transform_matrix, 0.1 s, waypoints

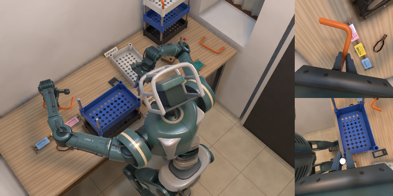R 299 -33 1033, 1 49 -87, 100 -1 1, 13. L 591 310 852, -1 -1 -100, -73 68 0, 13. Base. Camera -396 547 2317, 40 -37 -84, -67 -74 1
right matrix: 0.006 1.000 0.013 0.299 0.874 -0.011 0.486 -0.033 0.486 0.008 -0.874 1.033; gripper: 0.013
left matrix: -0.683 -0.730 -0.006 0.591 -0.730 0.683 -0.009 0.310 0.011 -0.002 -1.000 0.852; gripper: 0.013
base: 0.000 0.000 0.000

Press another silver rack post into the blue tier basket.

right matrix: -0.010 1.000 0.001 0.296 0.870 0.008 0.493 -0.027 0.493 0.006 -0.870 1.026; gripper: 0.000
left matrix: -0.687 -0.726 0.002 0.591 -0.726 0.687 -0.001 0.310 -0.001 -0.002 -1.000 0.852; gripper: 0.000
